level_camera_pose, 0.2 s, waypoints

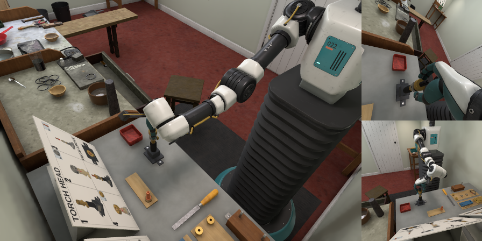R -65 667 598, 0 100 0, -13 0 99, 39, tips 15 19 125, 24 73 125, 6 74 126, -10 40 66, -22 39 60. Base. Camera 828, 4 71 70, 100 -6 0
R484667399500600500487500599039t500500500i500500500m500500500r500500500l500500500 B500500500

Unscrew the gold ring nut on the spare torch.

R484667399500600500486500599030t500506500i500495500m500494500l501501499
